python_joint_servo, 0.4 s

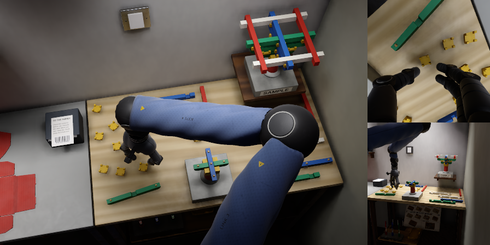R joints 113 17 -117 115 -61 10 107, 645 31 60, 2 5 -100, 19 98 5, 37, tips 0 -32 177, 15 27 178, -15 28 178. Torso joints 575. Base. Camera 169 -286 1343, 44 15 -88, 30 -95 -1
arm.servo_j([1.972, 0.305, -2.037, 2.016, -1.061, 0.180, 1.872])
arm.gripper.move(0.037)
arm.move_thumb(0.000, -0.032, 0.177)
arm.move_index(0.015, 0.027, 0.178)
arm.move_middle(-0.015, 0.028, 0.178)
torso.move(0.575)
base.move(0.000, 0.000, 0.000)

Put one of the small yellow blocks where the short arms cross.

arm.servo_j([1.970, 0.306, -2.037, 2.017, -1.055, 0.176, 1.849])
arm.gripper.move(0.033)
arm.move_thumb(0.000, -0.029, 0.177)
arm.move_index(0.015, 0.027, 0.179)
arm.move_middle(-0.015, 0.028, 0.179)
